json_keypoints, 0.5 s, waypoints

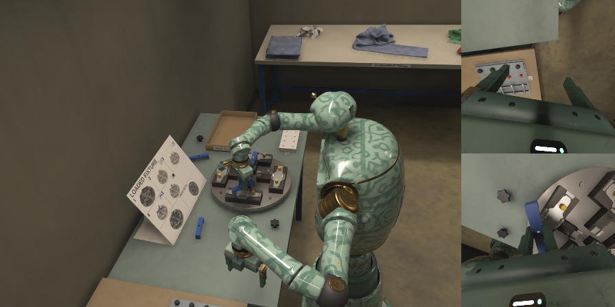R 466 -33 974, 0 0 -100, 70 -71 0, 20. L 341 451 1045, 0 0 -100, -94 34 0, 110. Base. Camera 106 1190 2126, 25 -76 -61, -97 -24 -9
{"right": {"points": [466.0, -33.4, 1094.4, 452.4, -19.1, 974.4, 480.4, -47.4, 974.5]}, "left": {"points": [340.9, 450.9, 1165.0, 280.1, 473.3, 1044.8, 402.2, 428.7, 1045.1]}, "base": [0.0, 0.0, 0.000]}

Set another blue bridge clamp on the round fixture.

{"right": {"points": [407.3, -167.8, 1096.3, 404.7, -158.3, 976.3, 408.1, -178.0, 976.4]}, "left": {"points": [340.6, 450.5, 1165.2, 279.9, 473.1, 1045.1, 402.0, 428.4, 1045.4]}}
